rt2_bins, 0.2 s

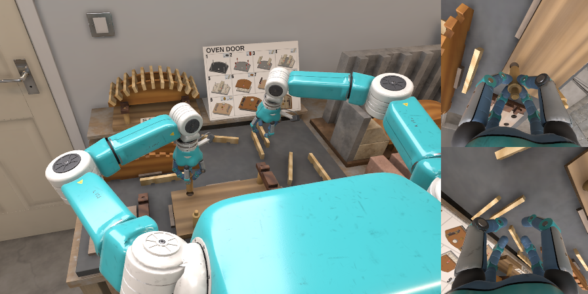R 584 -112 945, 25 -1 -97, -8 100 -3, 37, tips 0 -25 123, 25 0 123, 0 25 123, -25 0 123. L 444 177 908, 1 1 -100, -26 -97 -1, 15, tips 0 15 122, 14 0 122, 0 -14 122, -14 0 122. Base. Camera -180 244 1551, 74 -19 -64, -23 -97 3

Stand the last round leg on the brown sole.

0 138 126 123 120 131 158 180 128 128 128 128 128 128 128 128 128 128 128 128 128 128 128 128 128 128 255 128 128 128 128 128 128 128 128 128 128 128 128 128 128 128
